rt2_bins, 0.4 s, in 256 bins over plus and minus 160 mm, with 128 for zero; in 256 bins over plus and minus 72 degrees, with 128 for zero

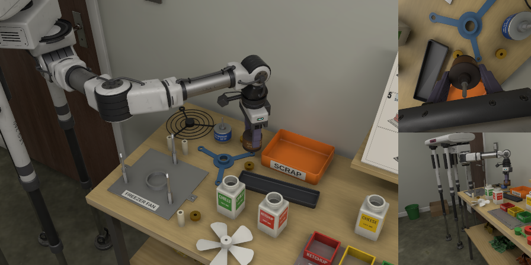R 830 -87 109, -1 0 -100, -39 92 0, 55. Base. Camera 883 -1124 998, -15 75 -64, 99 16 -5

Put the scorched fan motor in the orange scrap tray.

0 191 154 127 127 128 105 151 128 128 128
